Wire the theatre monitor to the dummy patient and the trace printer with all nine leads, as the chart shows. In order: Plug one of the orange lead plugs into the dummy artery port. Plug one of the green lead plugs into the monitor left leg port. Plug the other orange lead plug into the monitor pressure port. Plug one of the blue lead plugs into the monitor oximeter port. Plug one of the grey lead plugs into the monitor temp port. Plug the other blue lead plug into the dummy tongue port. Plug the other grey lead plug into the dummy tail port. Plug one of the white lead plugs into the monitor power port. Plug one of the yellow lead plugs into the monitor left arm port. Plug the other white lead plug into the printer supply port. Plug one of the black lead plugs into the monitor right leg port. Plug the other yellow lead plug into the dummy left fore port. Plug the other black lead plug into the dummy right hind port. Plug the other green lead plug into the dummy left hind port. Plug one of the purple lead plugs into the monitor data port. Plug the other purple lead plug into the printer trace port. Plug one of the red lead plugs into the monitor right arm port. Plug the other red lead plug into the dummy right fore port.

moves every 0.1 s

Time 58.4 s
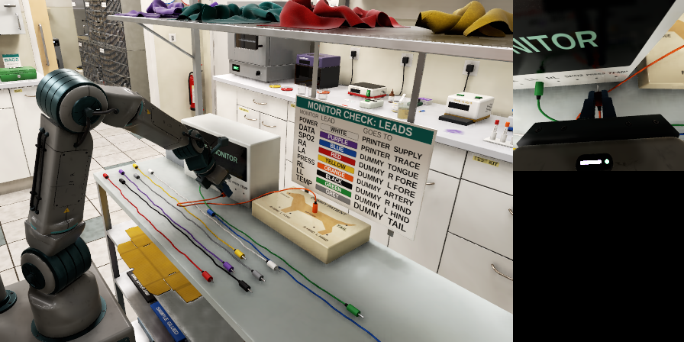C524 R479635509541582540569500428012e415543421

R504498505
R504498504
R504499504
R504499504
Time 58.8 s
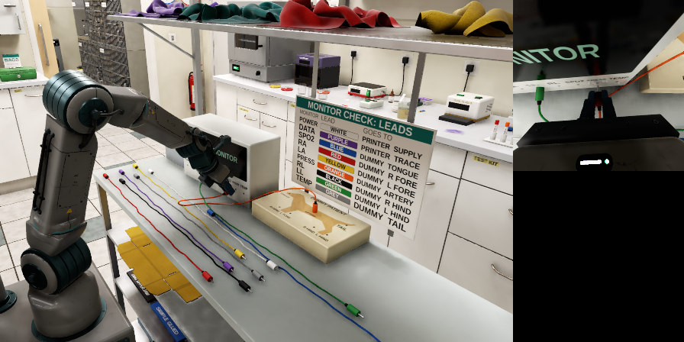C524 R481634511541582540569500428012e417544421

R504499504501500499500
R504500504
R504500505
R505500505
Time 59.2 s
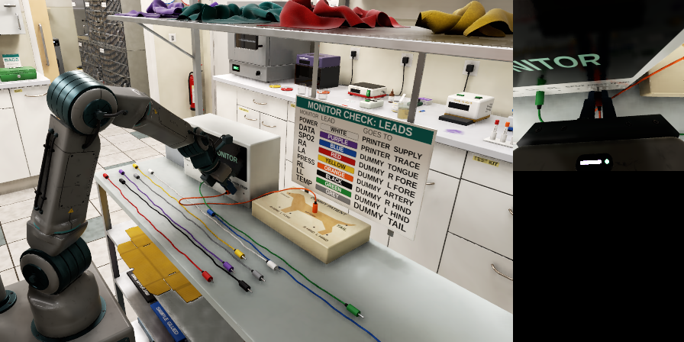C524 R482634513542581540569500428012e419544422

R506500505
R506500506
R506500506
R507500507
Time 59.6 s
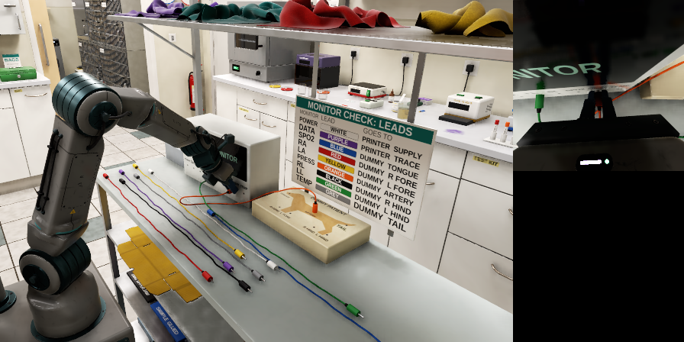C524 R483634514542582540569500428012e421545423

R508500508
R509500509
R501501501501500500500
hold
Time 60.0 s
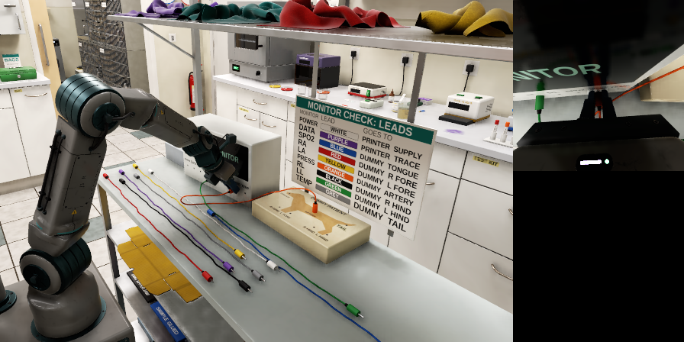C524 R484634514541582540569500428012e422545422

hold
R499500500
hold
hold
R499500501500499500500
